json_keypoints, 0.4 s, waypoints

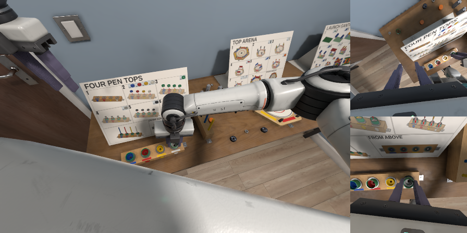R 326 61 57, 0 0 -100, 29 -96 0, 33. L 341 411 309, 0 0 -100, 11 -99 0, 44. Base. Head 13 56. Camera 139 15 560, 54 12 -83, 22 -98 0
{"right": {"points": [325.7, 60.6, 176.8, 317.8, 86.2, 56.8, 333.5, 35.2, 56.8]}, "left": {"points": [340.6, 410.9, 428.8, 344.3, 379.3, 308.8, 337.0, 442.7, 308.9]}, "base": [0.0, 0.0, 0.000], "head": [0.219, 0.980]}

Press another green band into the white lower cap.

{"right": {"points": [325.7, 60.5, 161.4, 322.7, 70.2, 41.5, 328.6, 51.1, 41.4]}}
